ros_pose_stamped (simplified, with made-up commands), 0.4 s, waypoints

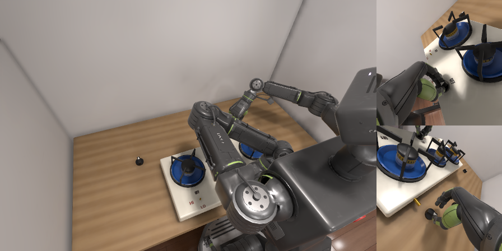R 490 -99 59, 0 0 -100, -33 94 1, 27, tips 15 26 124, 23 68 125, 6 68 125, -10 40 66, -21 39 59. L 185 80 82, 1 0 -100, -3 -100 0, 7, tips 15 -35 123, 23 -58 124, 6 -57 124, -9 -40 59, -21 -39 54. Base. Camera -42 421 799, 61 -27 -74, -37 -93 3
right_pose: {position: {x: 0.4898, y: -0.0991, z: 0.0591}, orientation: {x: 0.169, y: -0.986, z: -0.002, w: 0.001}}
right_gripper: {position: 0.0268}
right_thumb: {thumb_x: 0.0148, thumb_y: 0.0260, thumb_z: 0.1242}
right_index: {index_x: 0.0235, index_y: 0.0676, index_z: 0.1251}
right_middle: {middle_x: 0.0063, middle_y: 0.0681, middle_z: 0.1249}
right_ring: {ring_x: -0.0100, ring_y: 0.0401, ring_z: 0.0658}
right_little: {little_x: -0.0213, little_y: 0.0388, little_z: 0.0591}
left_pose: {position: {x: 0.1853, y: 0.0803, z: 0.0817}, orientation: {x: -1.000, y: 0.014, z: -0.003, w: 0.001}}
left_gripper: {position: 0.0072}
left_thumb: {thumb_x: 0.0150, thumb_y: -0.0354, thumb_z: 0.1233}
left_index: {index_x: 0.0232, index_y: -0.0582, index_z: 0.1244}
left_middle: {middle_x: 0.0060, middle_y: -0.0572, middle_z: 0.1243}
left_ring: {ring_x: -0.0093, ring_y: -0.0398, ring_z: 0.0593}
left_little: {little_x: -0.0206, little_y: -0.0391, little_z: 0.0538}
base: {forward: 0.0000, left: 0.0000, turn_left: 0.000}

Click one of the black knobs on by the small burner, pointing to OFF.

right_pose: {position: {x: 0.4912, y: -0.0985, z: 0.0586}, orientation: {x: 0.169, y: -0.986, z: -0.002, w: 0.002}}
right_gripper: {position: 0.0267}
right_thumb: {thumb_x: 0.0150, thumb_y: 0.0260, thumb_z: 0.1242}
right_ring: {ring_x: -0.0101, ring_y: 0.0401, ring_z: 0.0652}
right_little: {little_x: -0.0209, little_y: 0.0395, little_z: 0.0585}
left_pose: {position: {x: 0.1865, y: 0.0812, z: 0.0809}, orientation: {x: -1.000, y: 0.015, z: -0.003, w: 0.000}}
left_gripper: {position: 0.0000}
left_thumb: {thumb_x: 0.0163, thumb_y: -0.0459, thumb_z: 0.1202}
left_index: {index_x: 0.0225, index_y: -0.0532, index_z: 0.1230}
left_middle: {middle_x: 0.0057, middle_y: -0.0519, middle_z: 0.1221}
left_ring: {ring_x: -0.0099, ring_y: -0.0404, ring_z: 0.0575}
left_little: {little_x: -0.0204, little_y: -0.0401, little_z: 0.0522}
base: {forward: 0.0000, left: -0.0001, turn_left: 0.000}
